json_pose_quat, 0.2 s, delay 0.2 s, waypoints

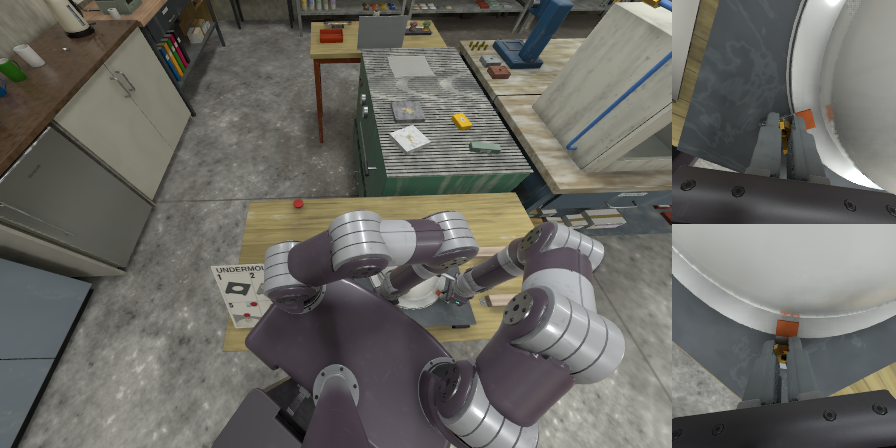R 379 -196 79, 0 1 -100, 98 18 0, 13. L 239 -7 78, 0 1 -100, 81 -59 0, 13. Base. Head 34 60. Camera -4 39 942, 41 28 -87, 56 -83 0
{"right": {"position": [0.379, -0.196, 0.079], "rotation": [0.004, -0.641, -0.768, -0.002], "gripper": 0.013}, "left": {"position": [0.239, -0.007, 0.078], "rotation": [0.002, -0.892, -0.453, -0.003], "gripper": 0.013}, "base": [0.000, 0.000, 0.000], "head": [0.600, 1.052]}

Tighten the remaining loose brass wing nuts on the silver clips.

{"right": {"position": [0.382, -0.199, 0.079], "rotation": [0.000, -0.918, -0.396, -0.002], "gripper": 0.000}, "left": {"position": [0.240, -0.010, 0.080], "rotation": [0.002, -1.000, -0.002, -0.002], "gripper": 0.000}, "base": [0.000, -0.001, 0.000], "head": [0.583, 1.050]}
